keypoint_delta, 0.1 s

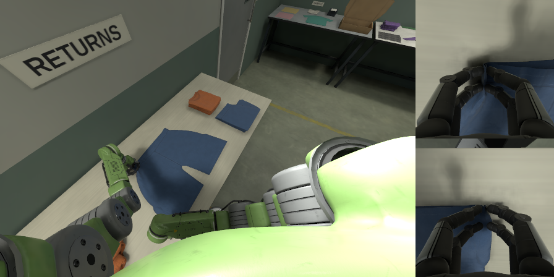R -173 866 4, 1 100 3, -52 3 -86, 8, tips 18 -11 144, 18 13 145, -18 11 144, -18 -11 144. L -477 865 313, 2 100 4, 51 -5 86, 2, tips 18 9 144, 18 -9 143, -18 -10 144, -18 7 143. Base. Head -15 58. Camera 879, 0 84 53, 100 0 0

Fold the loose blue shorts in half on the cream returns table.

R504505503504500506497501495t500497502i500499500m500501501r500500501 L501503503498500495503499502t500492497i500513495m500514494r500487495 B500500500
